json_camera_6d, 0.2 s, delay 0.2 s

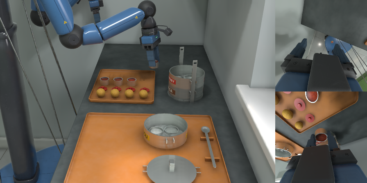R 72 -129 1452, 16 91 39, 39 -42 82, 41. L -217 -387 1844, 13 83 55, 14 53 -84, 94. Base. Camera 1494, 0 -89 -45
{"right": {"position": [0.072, -0.129, 1.452], "rotation": [-0.909, -0.025, 0.416, 0.387, -0.422, 0.820], "gripper": 0.041}, "left": {"position": [-0.217, -0.387, 1.844], "rotation": [0.982, -0.182, 0.046, 0.138, 0.530, -0.837], "gripper": 0.094}, "base": [0.000, 0.000, 0.000]}

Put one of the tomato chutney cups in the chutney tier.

{"right": {"position": [0.160, -0.126, 1.410], "rotation": [-0.868, -0.061, 0.493, 0.474, -0.398, 0.785], "gripper": 0.037}, "left": {"position": [-0.216, -0.386, 1.844], "rotation": [0.982, -0.182, 0.046, 0.138, 0.530, -0.837], "gripper": 0.094}, "base": [0.000, 0.000, 0.000]}
